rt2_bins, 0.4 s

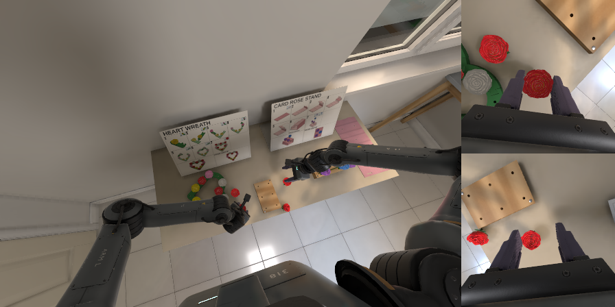R 318 -345 108, 7 29 -95, 97 -24 0, 57. L 224 -76 60, 16 -27 -95, -86 -51 0, 44. Base. Camera 214 -16 893, 35 -10 -93, -28 -96 0

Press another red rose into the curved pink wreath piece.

0 128 128 128 128 128 128 102 124 181 147 129 127 136 163 128 128 128
